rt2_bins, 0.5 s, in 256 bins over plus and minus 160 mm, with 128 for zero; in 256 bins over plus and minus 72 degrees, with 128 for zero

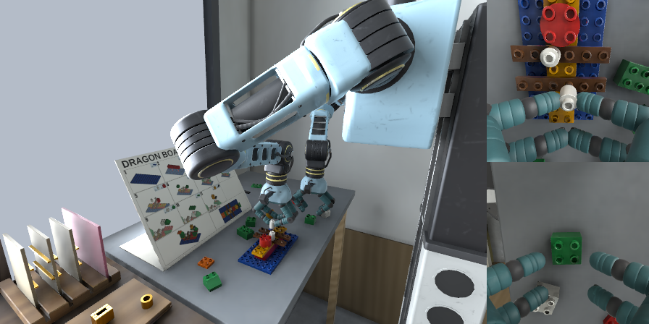R 236 -139 29, 1 0 -100, 100 7 1, 37, tips 19 -27 112, 19 26 112, -19 27 112, -19 -27 112. L 289 44 52, 0 0 -100, 100 2 0, 10, tips 19 13 109, 19 -13 109, -19 -6 106, -19 7 106. Base. Camera 11 646 421, 52 -81 -26, -84 -54 0

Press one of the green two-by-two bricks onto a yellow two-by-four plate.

0 128 127 117 128 128 128 162 128 128 128 128 128 128 128 128 128 128 128 128 128 128 118 128 128 128 255 128 128 128 128 128 128 128 128 128 128 128 128 128 128 128
